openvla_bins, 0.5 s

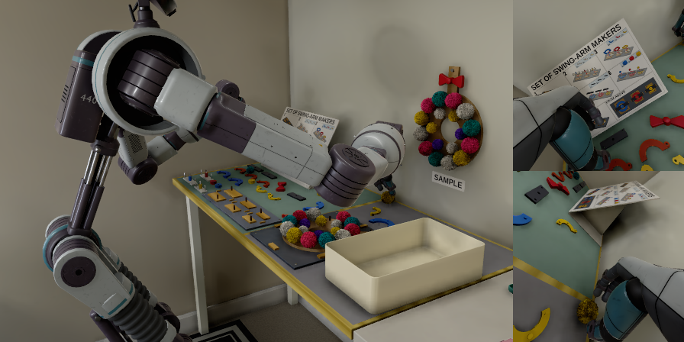R 452 57 1678, 41 85 33, -20 -27 94, 46, tips 21 25 153, 33 91 154, 9 91 154. L 7 -114 1977, 4 95 29, -89 17 -42, 49, tips 21 -23 153, 33 -93 155, 9 -93 154. Base. Camera 620, -5 -96 -29

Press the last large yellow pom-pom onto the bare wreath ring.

129 145 133 128 128 128 73 128 130 128 128 123 128 128 123 128 128 128 128 128 128 128 106 128 128 128 128 128 128 128 128 128 128 128 128
